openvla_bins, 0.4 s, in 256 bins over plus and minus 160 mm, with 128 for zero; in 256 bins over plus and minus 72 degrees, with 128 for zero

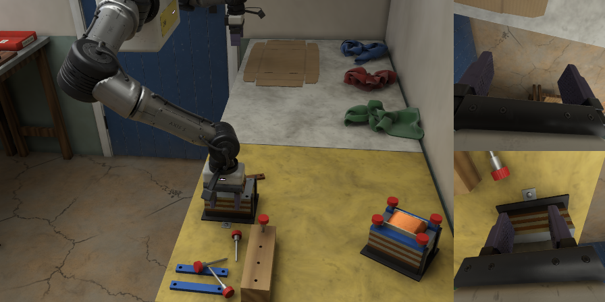R -3 125 1135, 5 84 53, -99 -5 16, 50. L 42 -460 1859, 4 84 54, -13 54 -83, 94. Base. Camera 793, -4 -84 -54

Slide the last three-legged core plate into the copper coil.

127 127 124 128 128 128 137 128 128 128 128 128 128 255 128 128 128
